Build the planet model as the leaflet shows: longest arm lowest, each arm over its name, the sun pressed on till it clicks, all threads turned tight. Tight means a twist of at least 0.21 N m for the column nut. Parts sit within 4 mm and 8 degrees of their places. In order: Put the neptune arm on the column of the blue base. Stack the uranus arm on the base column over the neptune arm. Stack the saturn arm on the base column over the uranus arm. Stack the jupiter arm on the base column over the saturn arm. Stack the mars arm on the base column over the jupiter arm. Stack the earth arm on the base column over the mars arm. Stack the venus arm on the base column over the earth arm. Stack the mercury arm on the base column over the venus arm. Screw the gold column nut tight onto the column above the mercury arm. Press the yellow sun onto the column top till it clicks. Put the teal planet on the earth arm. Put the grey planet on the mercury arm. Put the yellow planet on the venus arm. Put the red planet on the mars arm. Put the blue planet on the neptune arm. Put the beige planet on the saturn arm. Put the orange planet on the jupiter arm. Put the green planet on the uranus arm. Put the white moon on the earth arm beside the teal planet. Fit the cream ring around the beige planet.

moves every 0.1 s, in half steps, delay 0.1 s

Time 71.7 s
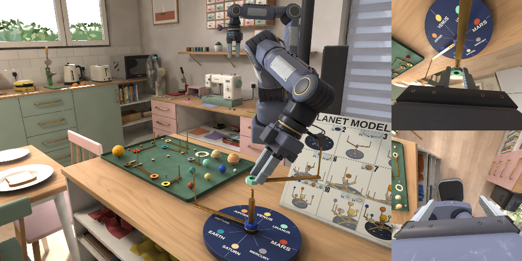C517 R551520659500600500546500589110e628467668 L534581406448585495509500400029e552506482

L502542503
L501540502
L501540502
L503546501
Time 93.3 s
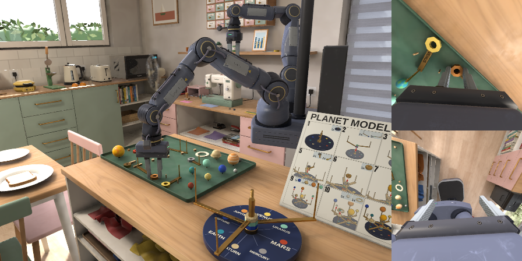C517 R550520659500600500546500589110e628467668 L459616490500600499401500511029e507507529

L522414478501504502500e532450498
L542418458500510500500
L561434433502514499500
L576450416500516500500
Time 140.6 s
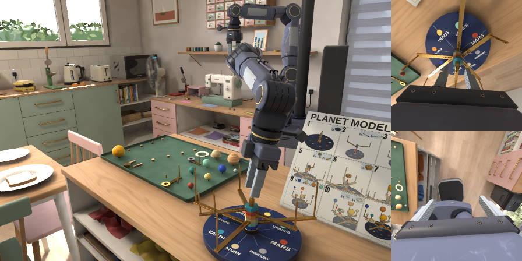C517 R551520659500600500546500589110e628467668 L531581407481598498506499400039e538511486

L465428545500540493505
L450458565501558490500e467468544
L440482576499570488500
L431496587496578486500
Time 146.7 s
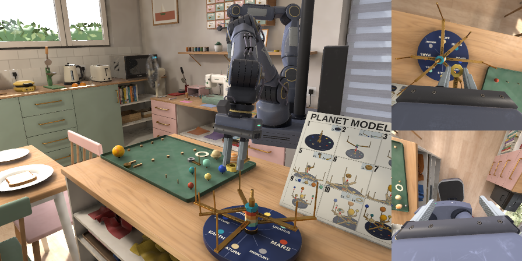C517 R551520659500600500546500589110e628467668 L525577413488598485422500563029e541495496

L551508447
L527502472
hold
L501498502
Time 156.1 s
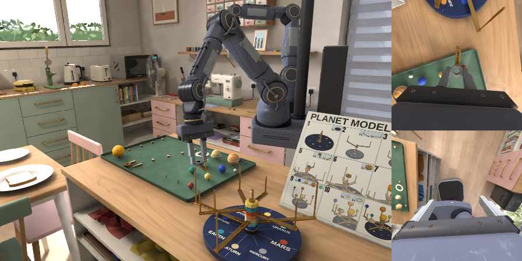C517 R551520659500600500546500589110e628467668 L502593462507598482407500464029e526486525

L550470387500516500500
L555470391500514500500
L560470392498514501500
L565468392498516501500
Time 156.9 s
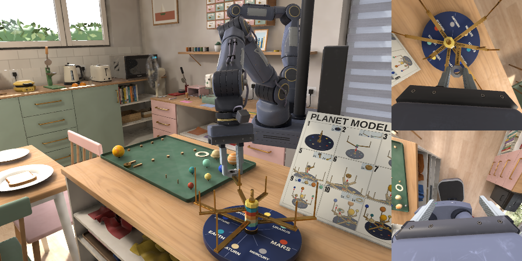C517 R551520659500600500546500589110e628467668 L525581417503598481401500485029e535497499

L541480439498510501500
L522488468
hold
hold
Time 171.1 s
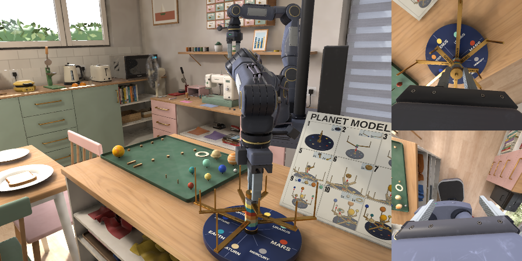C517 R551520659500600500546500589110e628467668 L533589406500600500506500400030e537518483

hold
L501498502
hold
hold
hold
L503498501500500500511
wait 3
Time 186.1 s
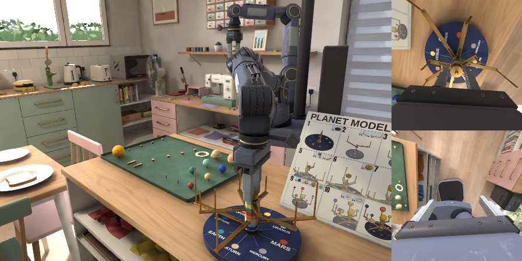C517 R551520659500600500546500589110e628467668 L532590406500600500466500406039e537518483

L503498501500382500500
L501498502500380500500
L501498502498382501500
L501498502498382501500
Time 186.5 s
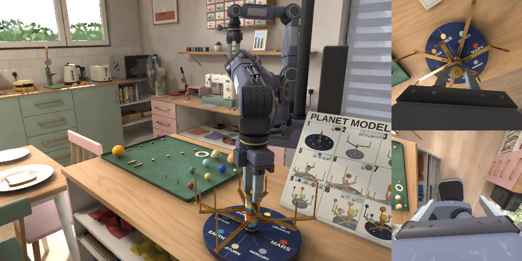C517 R551520659500600500546500589110e628467668 L532590406500600500546500411039e536519484

L503498501500406500461
L501498502500450500500
L503498501500486500500
hold
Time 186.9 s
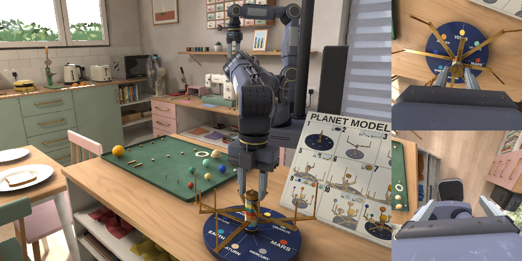C517 R551520659500600500546500589110e628467668 L532590406500600500585500447031e535520484

hold
hold
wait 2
L501498502500546500500
L501498502500592500500e502500499
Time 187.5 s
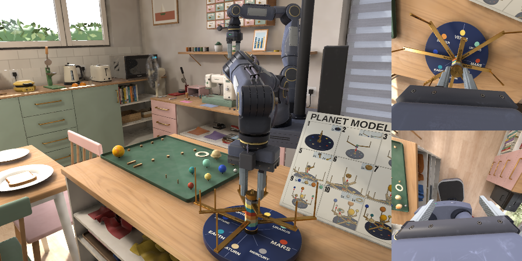C517 R551520659500600500546500589110e628467668 L532590406500600500579500439030e535520484

L501498502500618500500
L501498502500618500500
L501498502500618500500
L501498502500620500500
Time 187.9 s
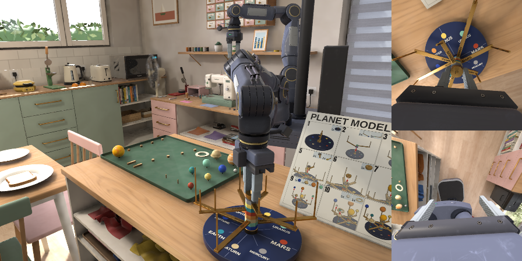C517 R551520659500600500546500589110e628467668 L532590406500600500508500400030e536518483

L501498502500618500500
L501498502500620500500
L501498502501618502500
L503498501501618502500
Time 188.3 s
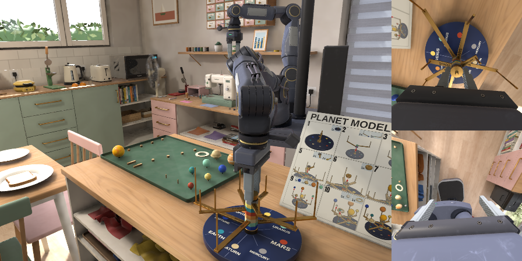C517 R551520659500600500546500589110e628467668 L532590406500600500432500427030e539516483

L503498501500620500500e506498498
L501498502500618500500
L501498502500620500500
L501498502500616500500
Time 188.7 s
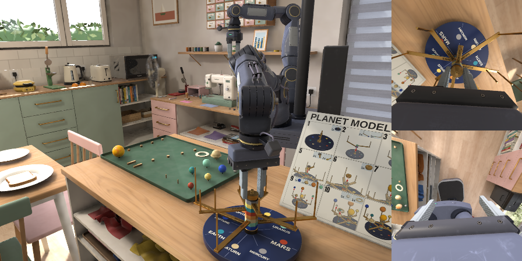C517 R551520659500600500546500589110e628467668 L532590406500600500400500502030e540516483

L501496502500618500500
L501496502500620500500
L501496502498618501500
L501496502498618501500
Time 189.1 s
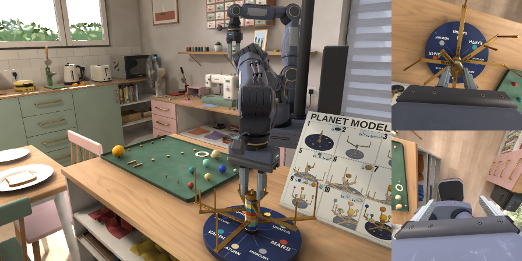C517 R551520659500600500546500589110e628467668 L532590406500600500434500576030e543514482

L501496502500618500500
L501496502500620500500
L501496502500620500500
L501496502500618500500e506498498
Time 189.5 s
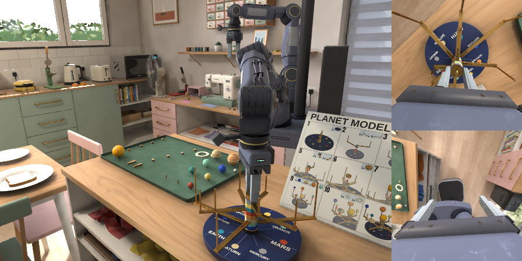C517 R551520659500600500546500589110e628467668 L532590406500600500512500599030e545513481

L501496502500620500500
L501496502500618500500
L501496502500616500500
L501496502500606500500
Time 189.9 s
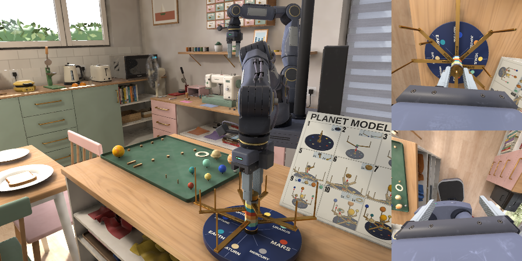C517 R551520659500600500546500589110e628467668 L532590406500600500581500558030e547512481

L501496502500572500500
hold
hold
hold
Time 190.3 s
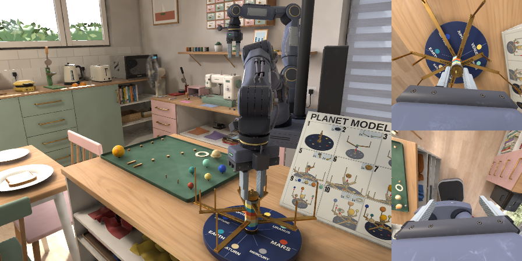C517 R551520659500600500546500589110e628467668 L532590406500600500595500530030e548512481

L501496502500500500510
L501496502500500500509
hold
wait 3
L502500503501474502500
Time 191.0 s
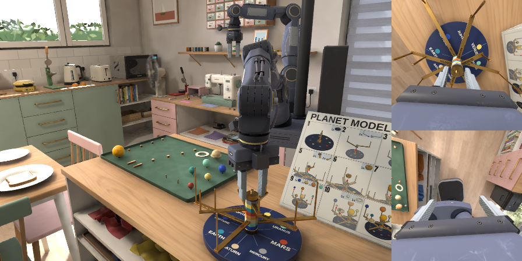C517 R551520659500600500546500589110e628467668 L532590406500600500595500530039e548512481

L501500502501430502500
L501500502500398500500
L501500502500384500500
L504500502500380500500
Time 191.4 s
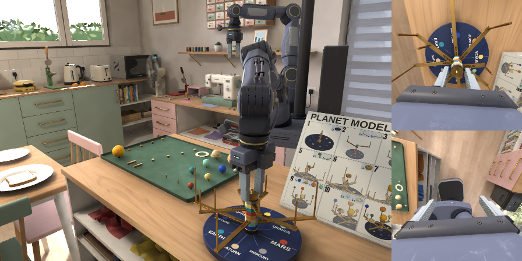C517 R551520659500600500546500589110e628467668 L532590406500600500561500579039e547512481

L503498501500380500500
L501498502500380500500
L501498502500382500500
L501498502500384500500e483510504
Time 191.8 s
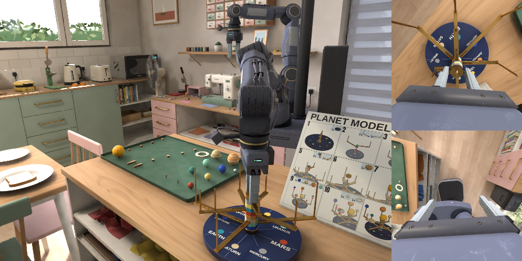C517 R551520659500600500546500589110e628467668 L532590406500600500482500598039e544513482

L501498502500382500500
L501498502500382500500
L502498503501382502500
L504498502501380502500
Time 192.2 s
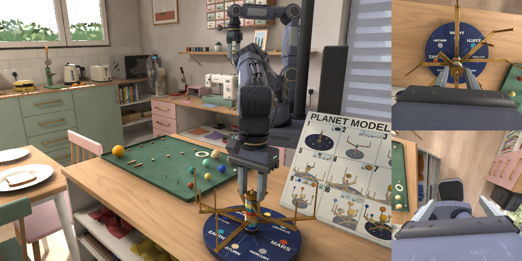C517 R551520659500600500546500589110e628467668 L532590406500600500415500553039e542515482

L503498501500380500500
L501498502500382500500
L501498502500380500500
L503498501500382500500
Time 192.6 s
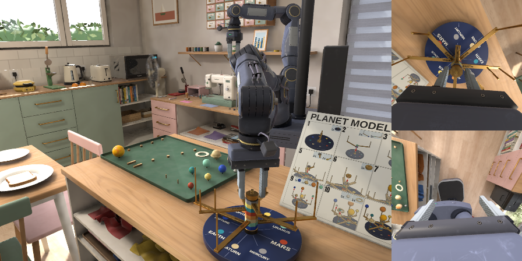C517 R551520659500600500546500589110e628467668 L532590406500600500404500471039e540516483

L503498501500384500500
L501498502500384500500
L501498502500382500500e486512504
L501498502498382501500
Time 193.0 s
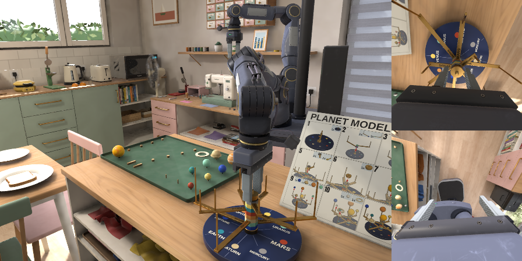C517 R551520659500600500546500589110e628467668 L532590406500600500456500410039e538518483

L501500502500380500500
L501498502500382500500
L501498502500382500500
L503498501498380501500
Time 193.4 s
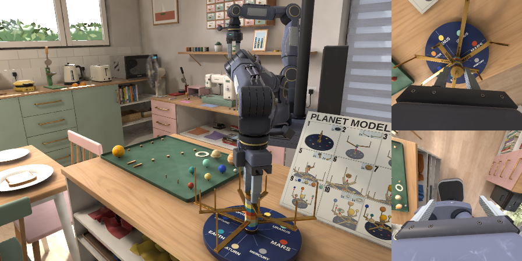C517 R551520659500600500546500589110e628467668 L532590406500600500537500407039e536519484

L503498501500382500500
L503498501500408500461
L503498501500450500500
hold
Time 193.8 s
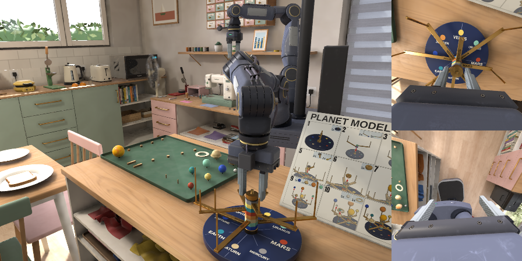C517 R551520659500600500546500589110e628467668 L532590406500600500585500447039e535520484

L501498502500498500500
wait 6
L501500502
hold
hold
L501500502500548500500
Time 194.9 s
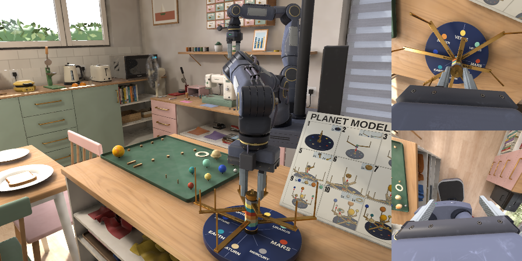C517 R551520659500600500546500589110e628467668 L532590406500600500585500448030e535520484

L501500502500594500500e500502500
L501500502500618500500
L501500502500616500500
L501500502500616500500
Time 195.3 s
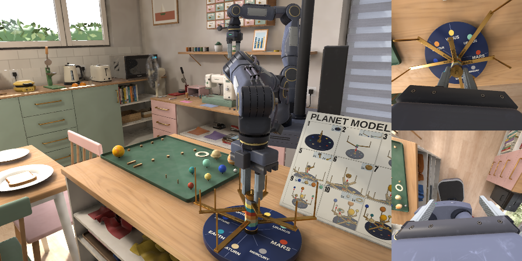C517 R551520659500600500546500589110e628467668 L532590406500600500538500408030e536520483

L501500502500618500500
L501500502500618500500
L501500502501620502500
L501500502501618502500
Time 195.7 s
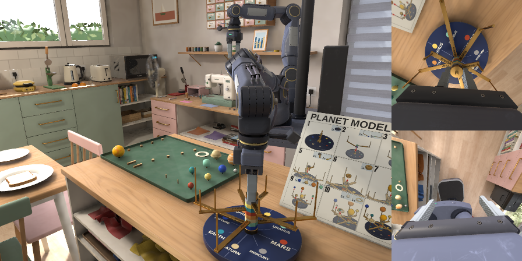C517 R551520659500600500546500589110e628467668 L532590406501600500458500409030e538518483

L501500502500620500500
L501500502500620500500
L501500502500620500500
L501500502500620500500
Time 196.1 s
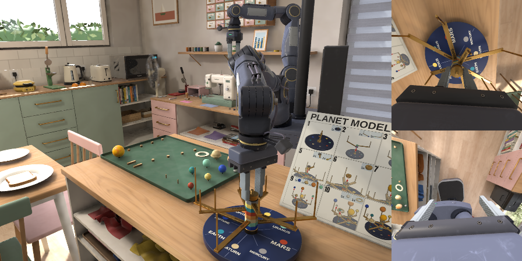C517 R551520659500600500546500589110e628467668 L532590406500600500404500471030e540516483

L501500502500618500500e506496498
L501500502500620500500
L501500502500620500500
L501498502500620500500
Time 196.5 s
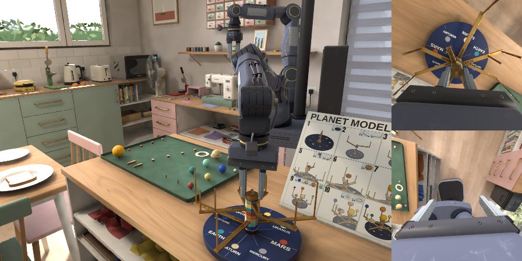C517 R551520659500600500546500589110e628467668 L532590406500600500415500552030e542515482

L501498502500616500500
L501498502500618500500
L501498502500618500500
L501498502500620500500
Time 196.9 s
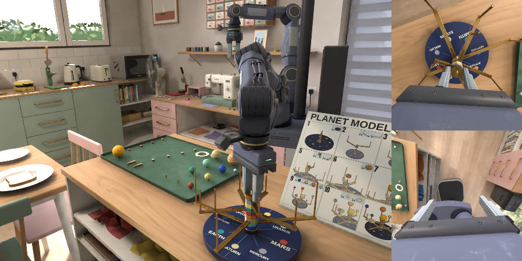C517 R551520659500600500546500589110e628467668 L532590406500600500480500598030e544513482

L501498502500618500500e507500496
L501498502500618500500
L501498502500622500500
L501498502500620500500
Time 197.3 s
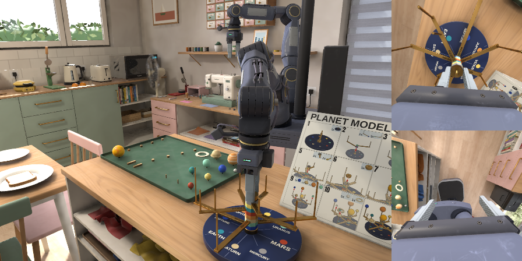C517 R551520659500600500546500589110e628467668 L532590406500600500559500581030e546512481

L501498502500612500500
L501498502500570500500
hold
hold
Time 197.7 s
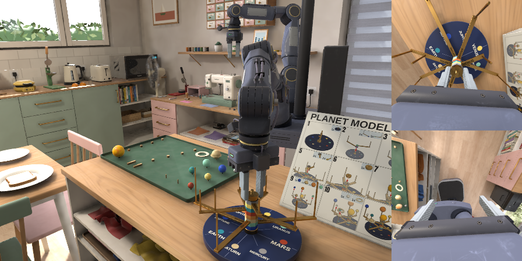C517 R551520659500600500546500589110e628467668 L532590406500600500595500530030e548512481

hold
L501498502500500500510
L501498502500500500509
hold
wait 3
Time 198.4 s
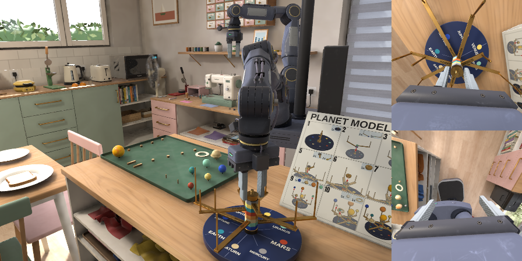C517 R551520659500600500546500589110e628467668 L532590406500600500596500530039e548512481

L501498502500476500500
L501498502500432500500
L501500502500396500500
L503500501500382500500
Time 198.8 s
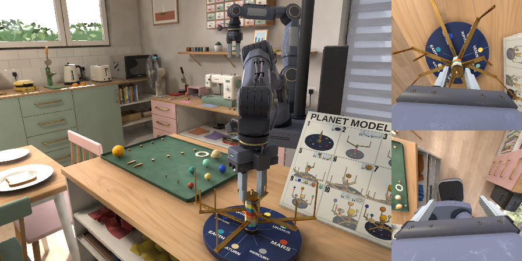C517 R551520659500600500546500589110e628467668 L532590406500600500582500557039e547512481

L503500501500382500500
L501498502501382502500
L501498502500380500500
L503498501500380500500
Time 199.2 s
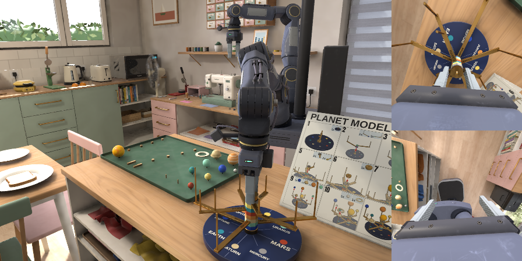C517 R551520659500600500546500589110e628467668 L532591406500600500502500600039e545514481

L501498502500382500500e482508505
L502498503500382500500
L502498503500384500500
L503500501500380500500
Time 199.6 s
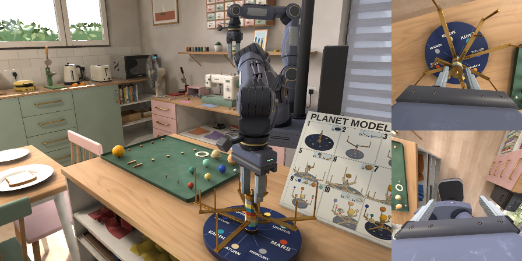C517 R551520659500600500546500589110e628467668 L532591406500600500436500577039e542515482

L503498501500380500500
L501498502500380500500
L501498502500382500500
L501498502500382500500
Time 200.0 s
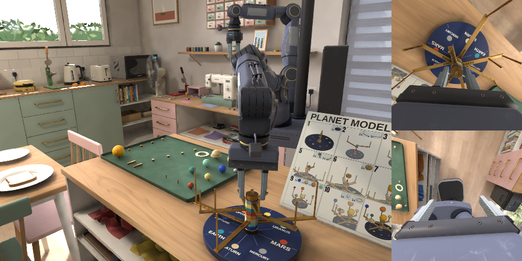C517 R551520659500600500546500589110e628467668 L532591406500600500400500502039e540516482

L503498501498384501500
L503498501498380501500
L501498502500382500500
L501498502501382502500e488514501
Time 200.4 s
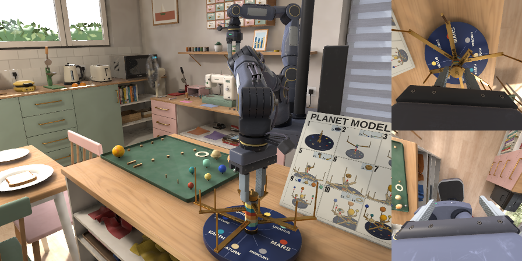C517 R551520659500600500546500589110e628467668 L532591406500600500431500428039e538517483

L501498502500384500500
L503498501500380500500
L501498502500380500500
L504498502500380500500
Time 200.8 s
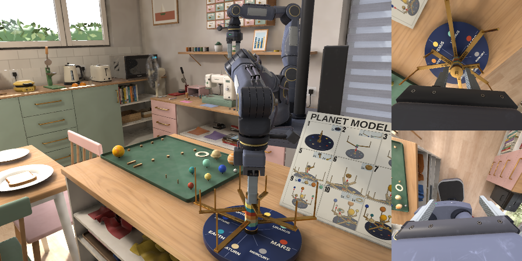C517 R551520659500600500546500589110e628467668 L532591406500600500507500400039e536519483

L501498502500384500500
L503498501500384500500
L501500502500408500461
L503498501500450500500
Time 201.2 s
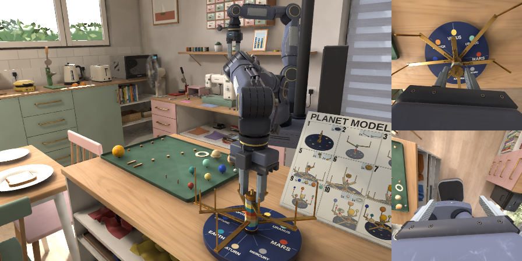C517 R551520659500600500546500589110e628467668 L532591406500600500578500437039e535520483

L501498502498486501500
hold
L501498502500500500500
hold
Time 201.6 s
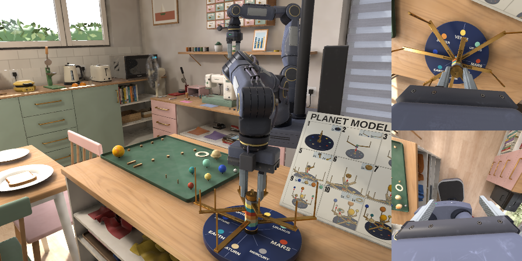C517 R551520659500600500546500589110e628467668 L532591406500600500585500447030e535520484

hold
hold
L501498502500546500500
L501498502500594500500e502502499
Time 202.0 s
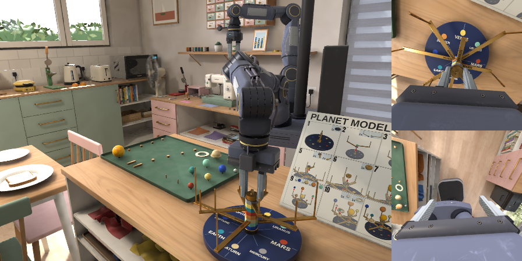C517 R551520659500600500546500589110e628467668 L532591406500600500580500439030e535520484

L501498502500618500500
L501498502500618500500
L501498502498618501500
L501498502498620501500
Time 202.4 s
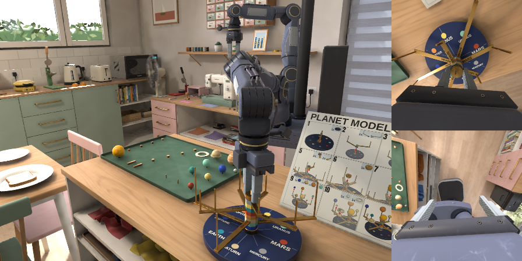C517 R551520659500600500546500589110e628467668 L532591406500600500508500400030e536519483

L501498502500618500500
L503498501500618500500
L503498501500618500500
L503498501500618500500
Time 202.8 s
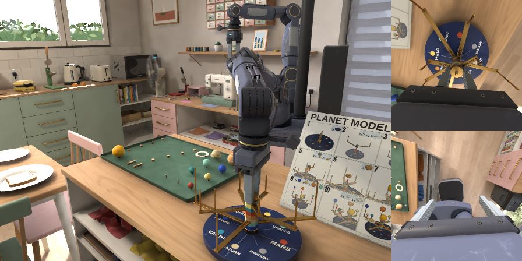C517 R551520659500600500546500589110e628467668 L532591406500600500432500427030e538517483

L501498502500620500500
L501498502500618500500
L501498502500620500500e505498497
L501496502500618500500
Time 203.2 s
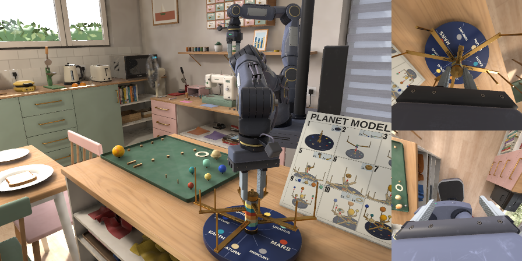C517 R551520659500600500546500589110e628467668 L532591406500600500400500502030e540516483

L501496502500602500500
L501496502500590500500
L501496502500580500500
L501496502500578500500
